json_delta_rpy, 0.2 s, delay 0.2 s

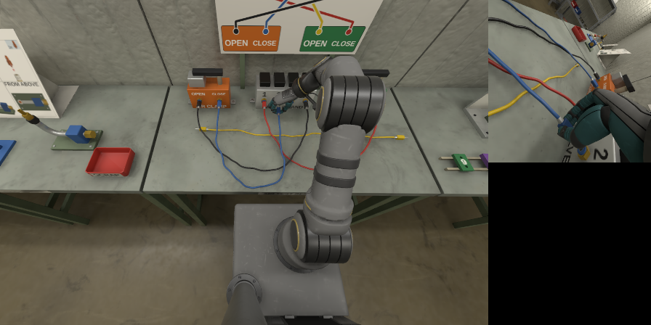R 524 26 55, 17 0 -99, -1 100 -1, 9, tips 12 30 103, 14 51 104, 3 51 104. Base. Head 0 62. Camera 4 159 618, 47 0 -88, 0 -100 0

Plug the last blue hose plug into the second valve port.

{"arm": {"position": {"x": 5.4, "y": -1.8, "z": 0.5}, "rotation": {"roll": 0.0, "pitch": 2.7, "yaw": 0.3}, "grip": 0.00, "thumb": {"thumb_x": -1.3, "thumb_y": -0.2, "thumb_z": 1.1}}}
